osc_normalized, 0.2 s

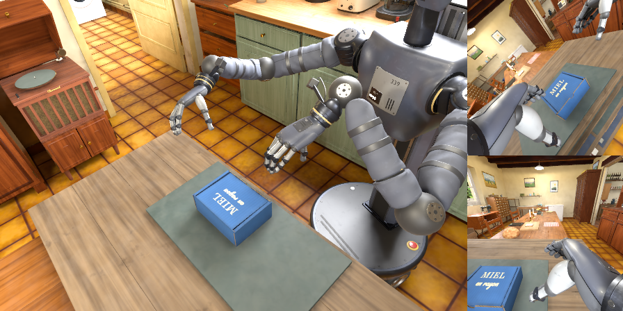R 690 -175 201, 19 67 -71, 96 2 27, 89, tips 15 -5 125, 21 99 125, 4 99 126, -13 100 121, -28 99 105. L 526 80 196, 18 -2 -98, -98 10 -18, 90, tips 15 6 124, 21 -100 125, 4 -99 125, -13 -100 122, -28 -98 105. Base. Camera 853 574 766, -26 -69 -68, -90 42 -9

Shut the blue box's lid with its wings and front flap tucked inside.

done
